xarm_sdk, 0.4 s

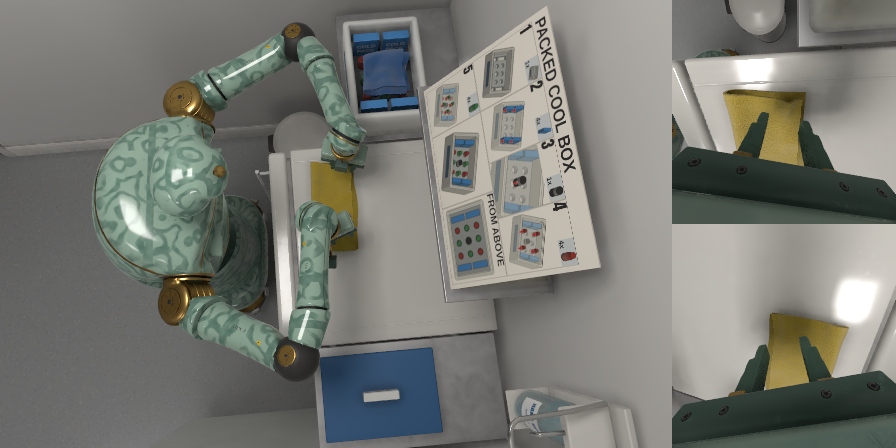R 494 -87 74, 27 0 -96, -91 -32 -25, 41. L 509 107 60, -3 -2 -100, 97 -25 -2, 41. Base. Camera 470 -306 1277, 1 21 -98, 100 -5 0
right.set_servo_cartesian([494.1, -87.2, 74.2, -165.2, -5.2, -71.9])
right.set_gripper_position(315)
left.set_servo_cartesian([508.8, 107.4, 59.9, -178.7, 1.4, 75.8])
left.set_gripper_position(314)
base.move(0.0, 0.0, 0.0)

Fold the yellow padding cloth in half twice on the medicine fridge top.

right.set_servo_cartesian([473.0, -77.9, 73.7, -167.0, -10.0, -55.1])
left.set_servo_cartesian([507.9, 107.8, 65.0, -177.9, 3.5, 59.2])
